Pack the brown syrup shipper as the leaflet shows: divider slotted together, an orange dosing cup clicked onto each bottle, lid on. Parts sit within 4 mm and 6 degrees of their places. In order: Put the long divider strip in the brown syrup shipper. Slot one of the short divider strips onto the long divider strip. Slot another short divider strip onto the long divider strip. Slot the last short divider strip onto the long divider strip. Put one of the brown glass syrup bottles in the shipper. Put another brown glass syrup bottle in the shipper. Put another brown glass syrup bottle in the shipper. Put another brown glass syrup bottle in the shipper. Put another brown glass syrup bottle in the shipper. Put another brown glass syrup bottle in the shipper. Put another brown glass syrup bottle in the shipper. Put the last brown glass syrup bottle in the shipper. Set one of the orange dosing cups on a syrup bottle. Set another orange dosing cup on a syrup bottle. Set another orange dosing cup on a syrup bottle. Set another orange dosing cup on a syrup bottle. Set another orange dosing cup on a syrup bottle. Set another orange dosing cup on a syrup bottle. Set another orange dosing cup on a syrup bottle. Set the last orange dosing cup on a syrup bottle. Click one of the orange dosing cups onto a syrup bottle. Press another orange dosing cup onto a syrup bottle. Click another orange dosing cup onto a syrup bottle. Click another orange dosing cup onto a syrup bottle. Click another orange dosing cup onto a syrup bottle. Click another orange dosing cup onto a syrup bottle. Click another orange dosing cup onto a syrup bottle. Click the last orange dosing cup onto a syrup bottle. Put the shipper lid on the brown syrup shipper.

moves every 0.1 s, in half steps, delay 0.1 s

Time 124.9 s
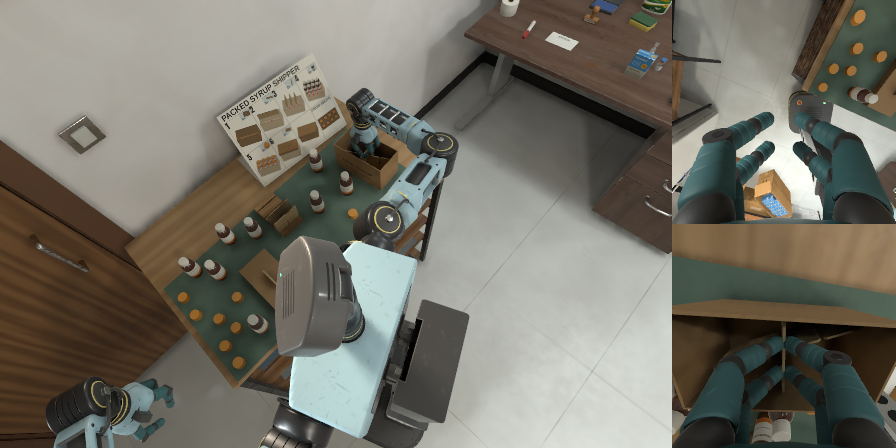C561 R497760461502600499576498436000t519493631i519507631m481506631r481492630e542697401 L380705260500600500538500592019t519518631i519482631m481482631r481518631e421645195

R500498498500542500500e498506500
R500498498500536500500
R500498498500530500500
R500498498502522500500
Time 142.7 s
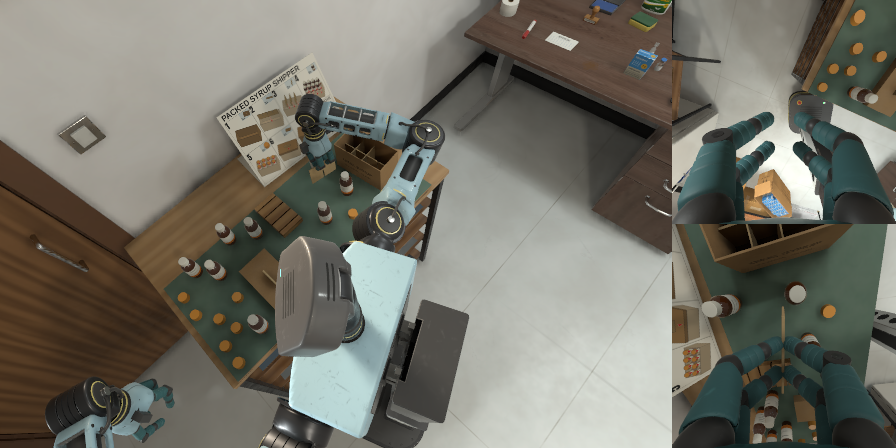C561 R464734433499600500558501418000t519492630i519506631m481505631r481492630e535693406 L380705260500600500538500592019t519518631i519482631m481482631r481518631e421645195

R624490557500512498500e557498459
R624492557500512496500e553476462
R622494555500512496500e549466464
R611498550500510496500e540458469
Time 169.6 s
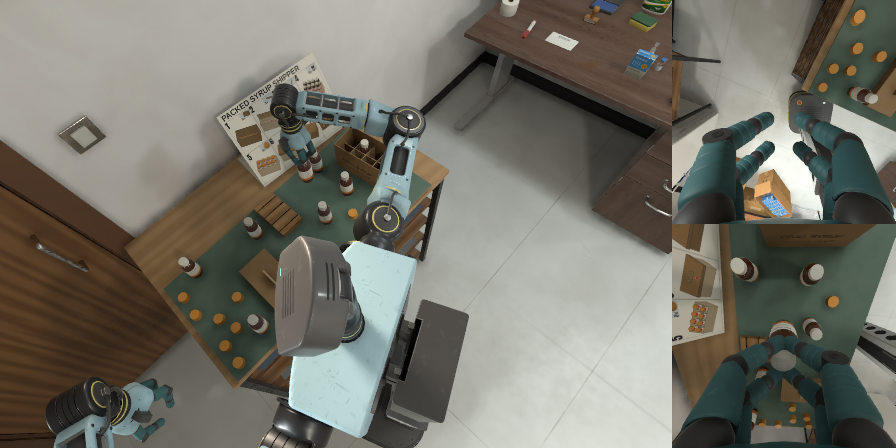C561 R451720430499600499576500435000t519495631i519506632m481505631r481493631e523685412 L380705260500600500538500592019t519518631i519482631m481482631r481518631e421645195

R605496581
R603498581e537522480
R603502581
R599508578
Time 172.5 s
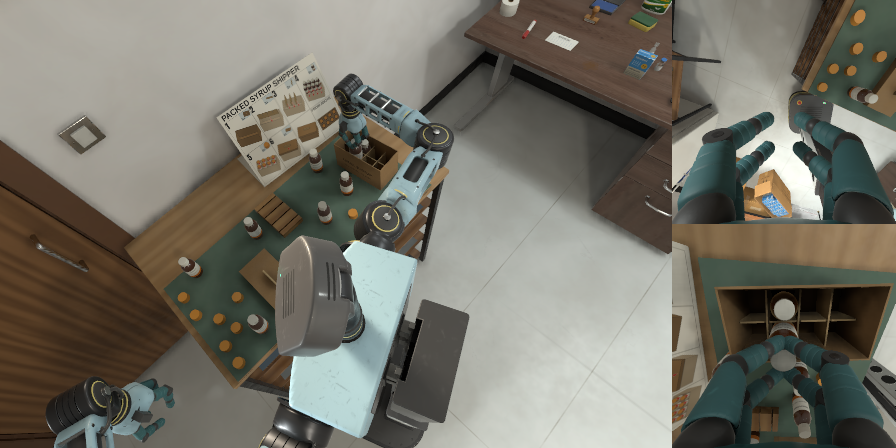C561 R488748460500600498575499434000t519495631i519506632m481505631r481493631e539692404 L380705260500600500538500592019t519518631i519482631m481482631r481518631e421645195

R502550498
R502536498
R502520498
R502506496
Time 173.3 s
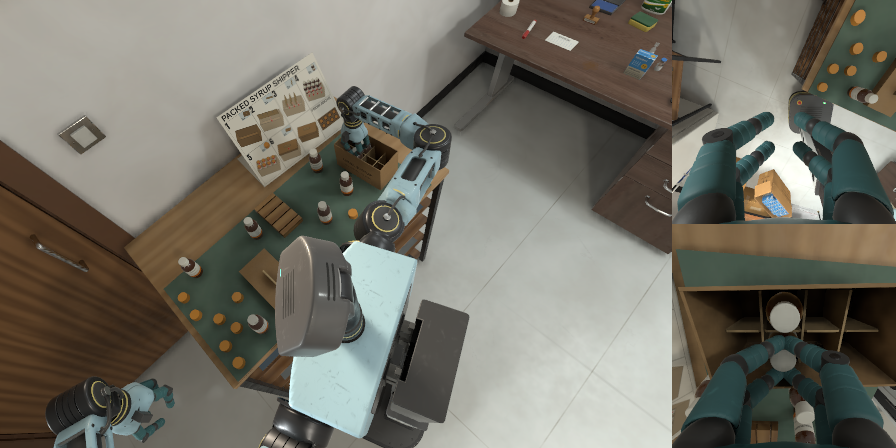C561 R488758461500600498575499434000t519495631i519506631m481505631r481493631e539693404 L380705260500600500538500592019t519518631i519482631m481482631r481518631e421645195

Rt499488500i500511499m500512500r500490500
Rt499489501i500512500m500512501r500488501
Rt500489501i500512501m500512501r500488501
Rt500495501i500506501m500506501r500491501
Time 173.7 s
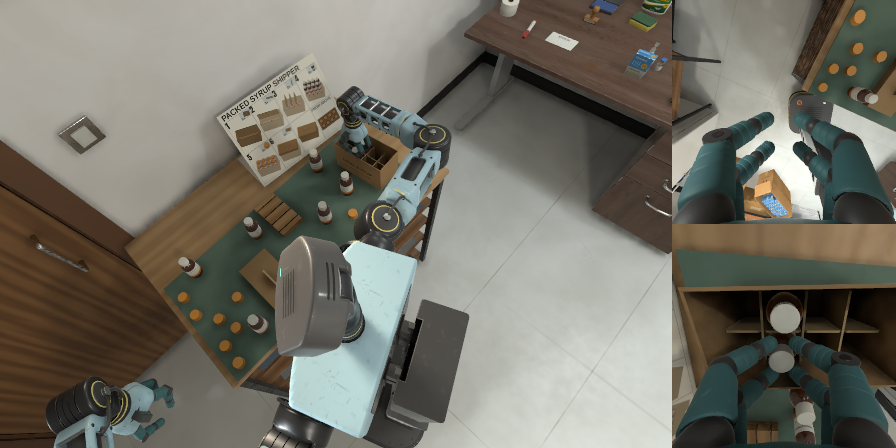C561 R488758461500600498575499434015t518484631i519515631m481514631r481485631e539693404 L380705260500600500538500592019t519518631i519482631m481482631r481518631e421645195

Rt500499500i500502500m500502500r500496500
Rr500501500
hold
hold
R500470496r500501500
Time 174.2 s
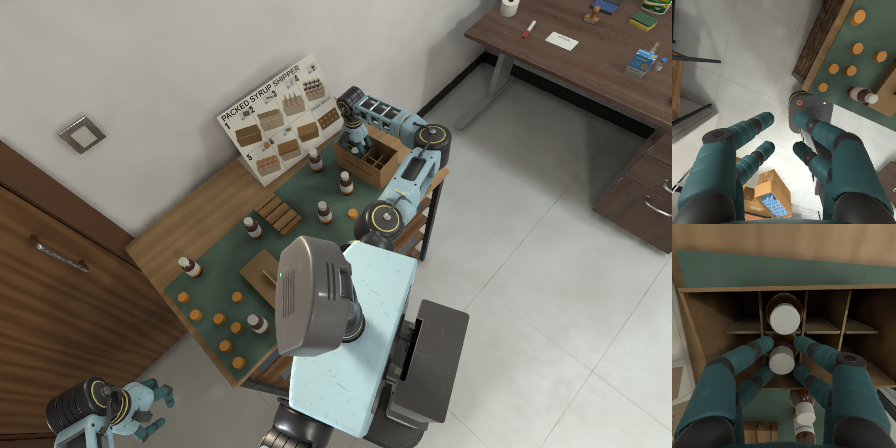C561 R488758461500600498575499434020t518482631i519518631m481518631r481481631e539693404 L380705260500600500538500592019t519518631i519482631m481482631r481518631e421645195

R497444492
R481434459502500500500
R461446423e520506486
R444462395e518512486
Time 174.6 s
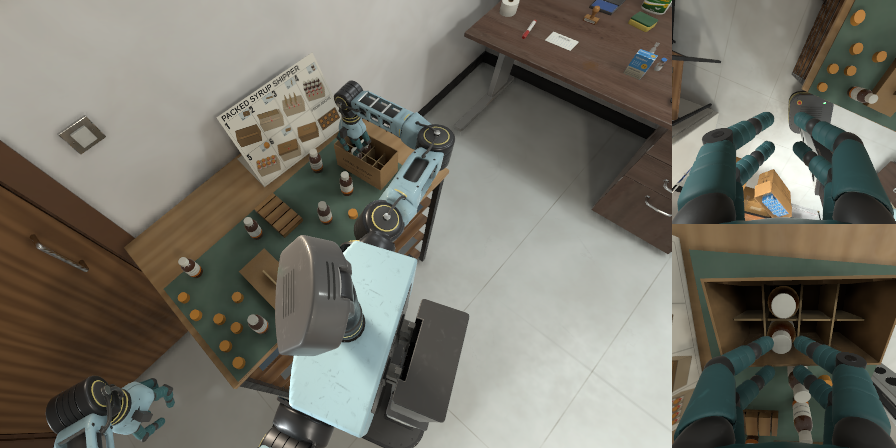C561 R486750457500600499575500434020t518482631i519518631m481518631r481482631e540693404 L380705260500600500538500592019t519518631i519482631m481482631r481518631e421645195

R437474384500500500500e507510493
R436482381e500506498
R434486379
R434490379498500500500
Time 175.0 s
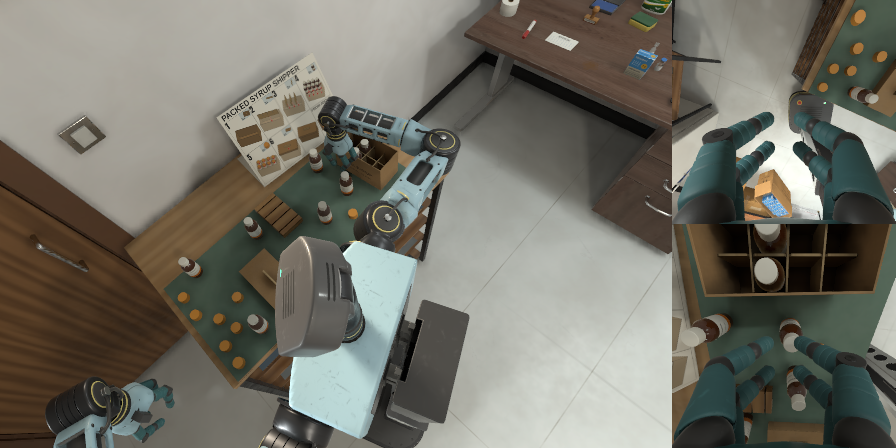C561 R475745437500600501575501434020t518482631i519518631m481518631r481482631e543695401 L379705259500600500538500592019t519518631i519482631m481482631r481518631e421645195

R434492377
R436494377
R436494377
R436494379
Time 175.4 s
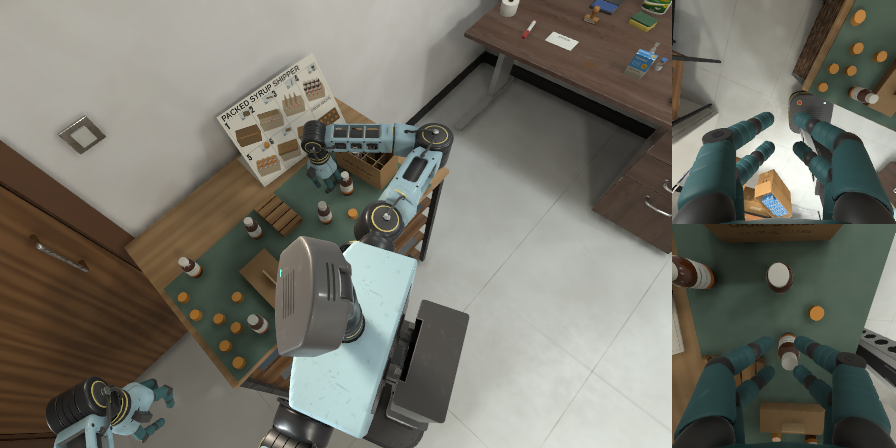C561 R463744416500600501575501434020t518482631i519518631m481518631r481482631e539692404 L380705259500600500538500592019t519518631i519482631m481482631r481518631e421645195

R436496379
R434498379
R434498377
R436496377e386462529
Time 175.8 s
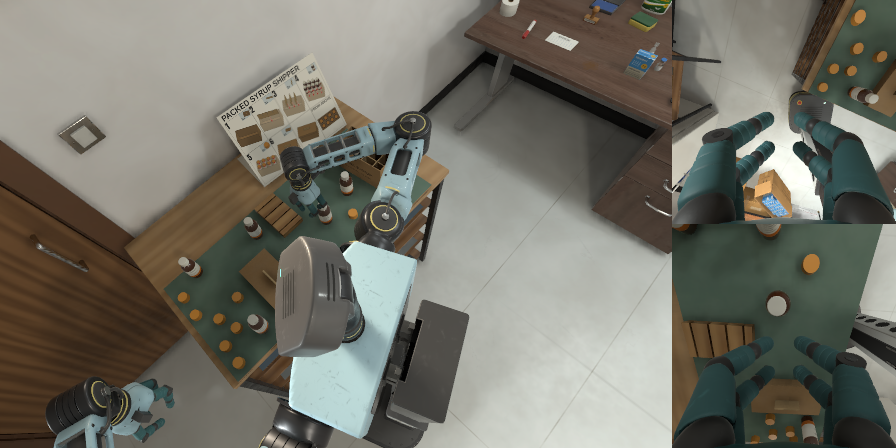C561 R450743395501600501575500434020t518482631i519518631m481518631r481482631e527687411 L380705259500600500538500592019t519518631i519482631m481482631r481518631e421645195

R436496377e375456521
R436498379e360452507
R436498379
R436498379
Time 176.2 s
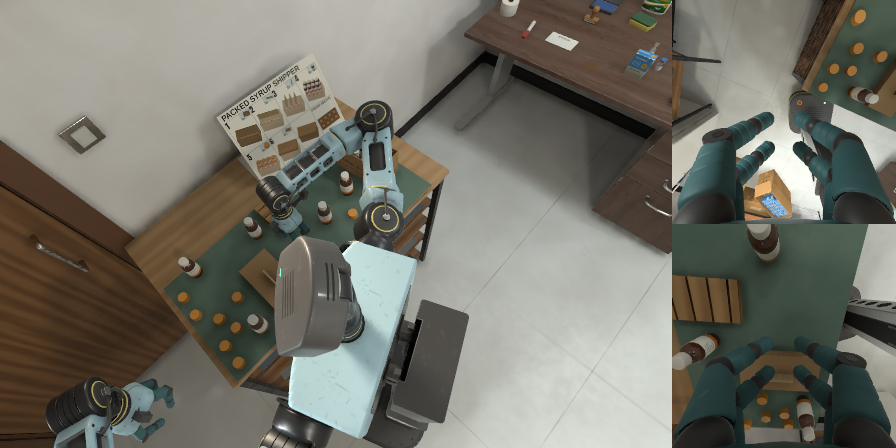C561 R436743371501600501575500434020t518482631i519518631m481518631r481482631e497678415 L379705259500600500538500592019t519518631i519482631m481482631r481518631e421645195

R436500379498500502500
R436500379
R436502379e367476438
R436502377e374484426
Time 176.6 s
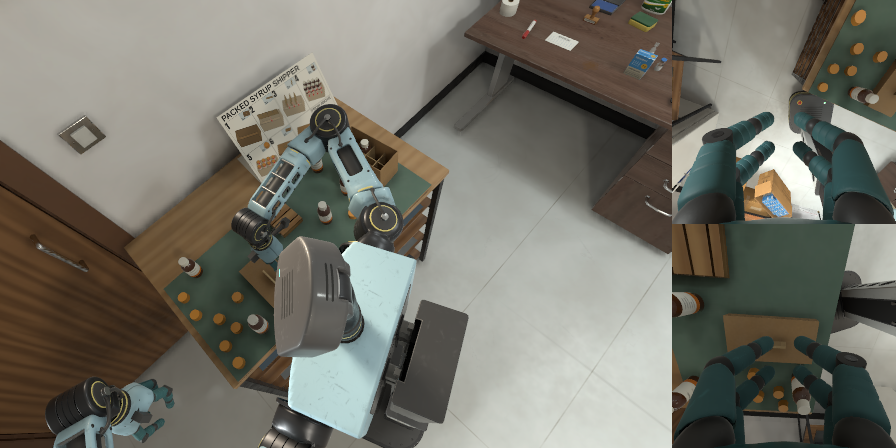C561 R424743350501600501575500434020t518482631i519518631m481518631r481482631e471673408 L379705259500600500538500592019t519518631i519482631m481482631r481518631e421645195

R436502379e383488415
R438504380e394500411
R439506384
R446510395
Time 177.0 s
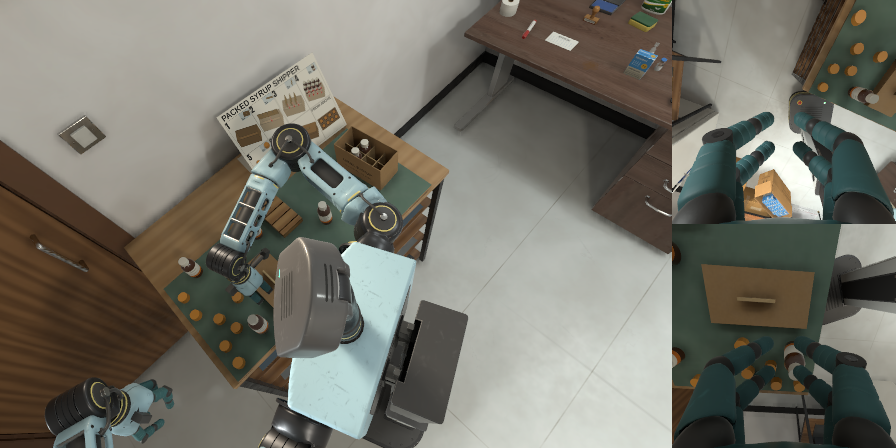C561 R414743332501600501575500434020t518482631i519518631m481518631r481482631e455671396 L379705259500600500538500592019t519518631i519482631m481482631r481518631e421645195

R454512412
R467514436
R481514459
R492510481
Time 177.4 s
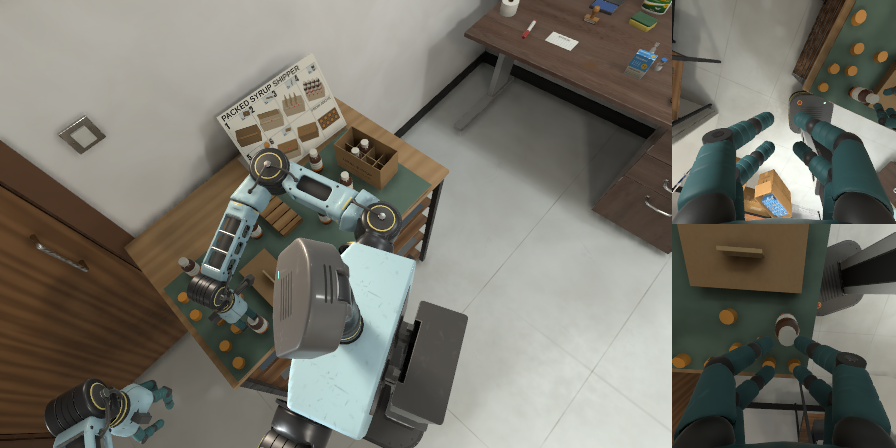C561 R405746316501600501575500434020t518482631i519518631m481518631r481482631e442674380 L379705259500600500538500592019t519518631i519482631m481482631r481518631e421645195

R499504494
hold
hold
hold
hold
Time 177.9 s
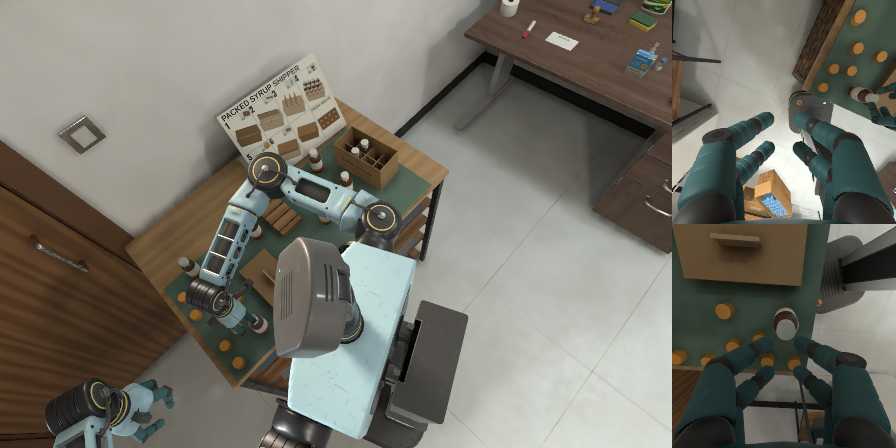C561 R404747315500600500575500434020t518482631i519518631m481518631r481482631e442675380 L379705259500600500538500592019t519518631i519482631m481482631r481518631e421645195

hold
R503500504
hold
R503500504
hold
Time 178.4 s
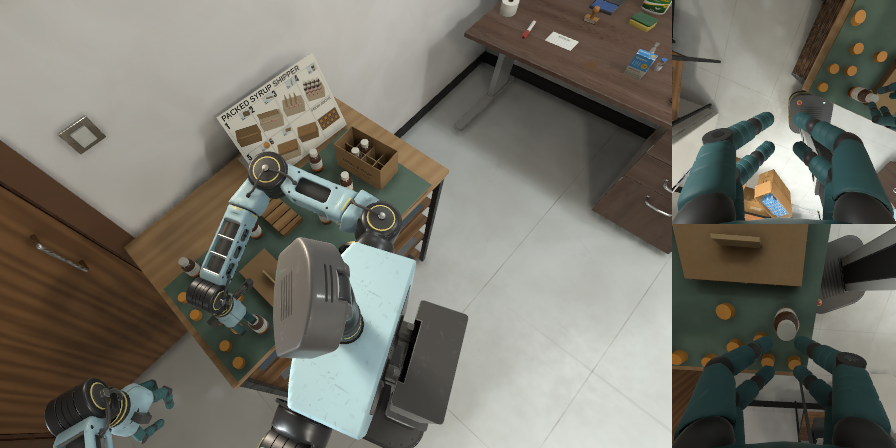C561 R404747316500600500575500434020t518482631i519518631m481518631r481482631e442675380 L379705259500600500538500592019t519518631i519482631m481482631r481518631e421645195

hold
R513516508
R521534513
R522548515500498500500
R517552512t500505500i500496500m500495500r500505500
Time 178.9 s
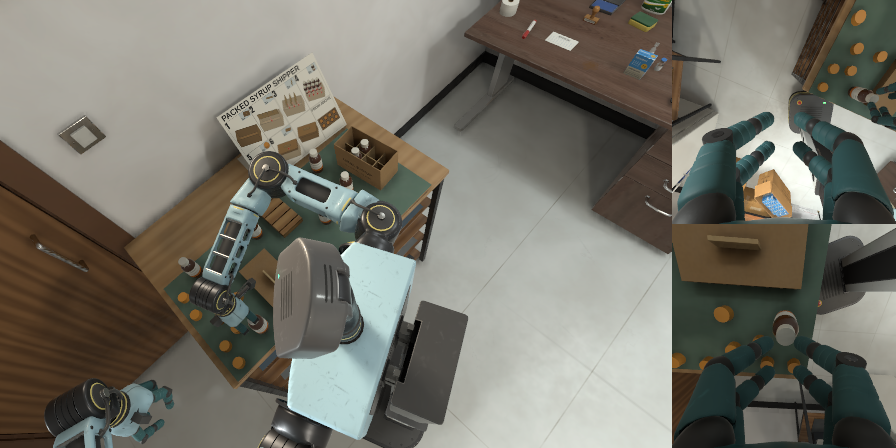C561 R406750316500600500575500434020t518482631i519518631m481518631r481482631e442676381 L379705259500600500538500592019t519518631i519482631m481482631r481518631e421645195

R509544505
R506532503t500505500i500496500m500495500
R502518500t500505500i500496500m500495500r500505500
Rt500505500i500496500m500495500r500505500
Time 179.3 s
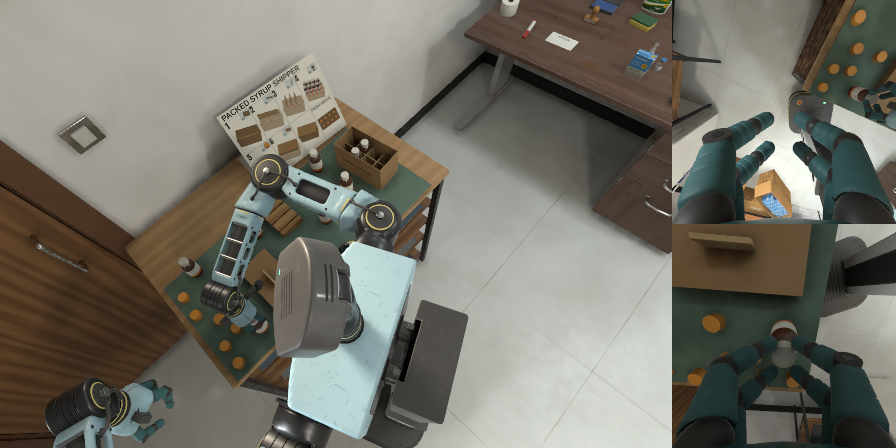C561 R408758318500600500576500435012t518486631i519515631m481514631r481486631e442679382 L379705259500600500538500592019t519518631i519482631m481482631r481518631e421645195

Rt500505500i500496500m500495500r500505500
Rt500506500i500496500m500495500r500505500
Rt500505500i500496500m500495500r500505500
Ri500495500m500495500r500505500
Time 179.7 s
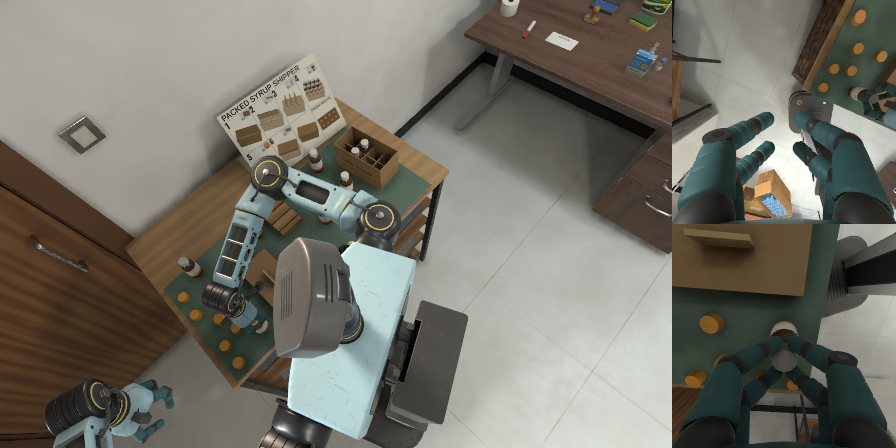C561 R408759318500600500576500435003t518492632i519511631m481509631r481491631e442680382 L379705259500600500538500592019t519518631i519482631m481482631r481518631e421645195

Rt500504498i500495498m500494498r500505498
Rt500509496i500488495m500487494r500511495
Rt500513493i500483491m500482490r500517491
Rt500509496i500488495m500487494r500512495
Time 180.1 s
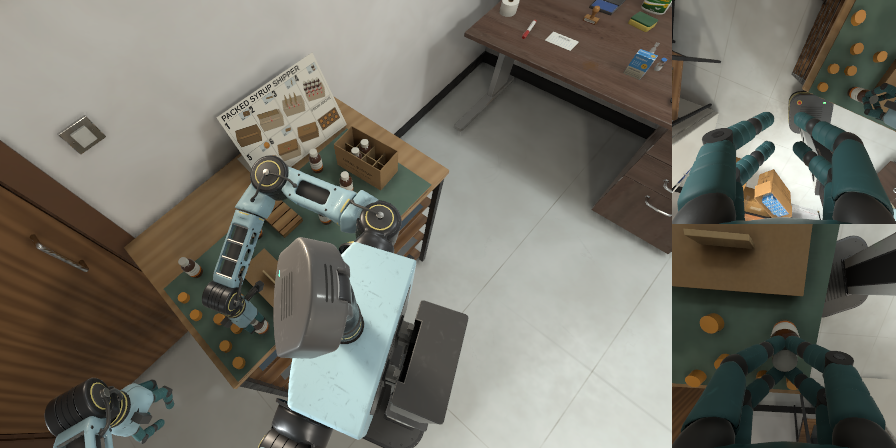C561 R408759318500600500576500435000t519495631i519508631m481507632r481494631e442680382 L379705259500600500538500592019t519518631i519482631m481482631r481518631e421645195

Rr500511495
R504494502
R505472507
R510446517
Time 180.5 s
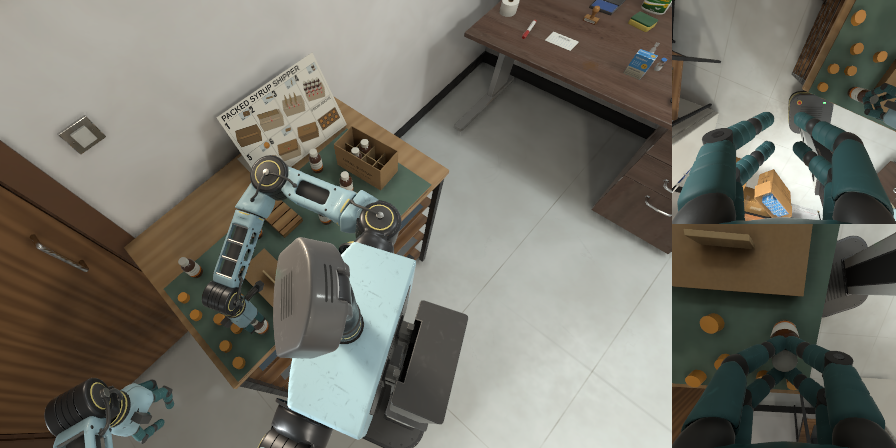C561 R408758318500600500576500435000t519496631i519508631m481506631r481494631e442680382 L379705259500600500538500592019t519518631i519482631m481482631r481518631e421645195

R523428545
R537422575m500487493r500512494
R549432599t499509495i500486493m500485492r500514493
R553444611t499510495i500485492m500483491r500515492
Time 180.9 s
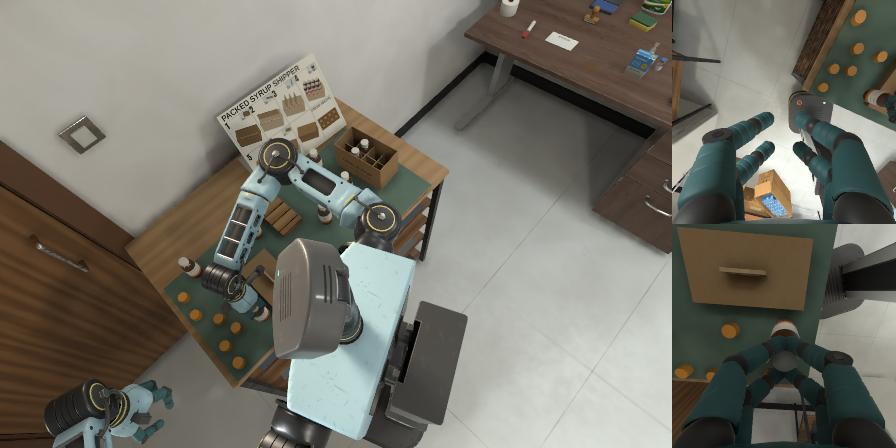C561 R413745329499600500576501435000t519496631i519508631m481506631r481494631e452673393 L379705259500600500538499592019t519518631i519482631m481482631r481518631e421645195

R557458616t499511495i500484492r500516492e601486583
R556466620500500498500e612490576
R558472620
R558474620
